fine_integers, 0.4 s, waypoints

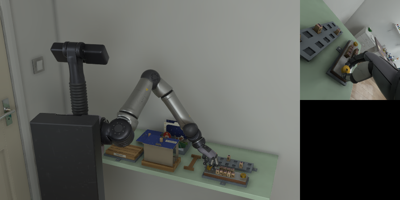R 234 -535 44, 2 -1 -100, -40 -92 0, 20, tips 11 22 105, 20 54 105, 5 54 105, -8 36 47. Base. Camera -1167 -472 917, 92 14 -36, 15 -99 -1
23353,-53487,4400,30716,-6368,264,1977,1089,2165,10476,1971,5396,10483,519,5407,10474,-833,3573,4715,0,0,0

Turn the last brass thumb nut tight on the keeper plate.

23496,-53518,4389,23854,-20362,70,566,1506,3536,10164,1908,5029,10380,518,5294,10372,-828,3483,4796,-8,6,-3
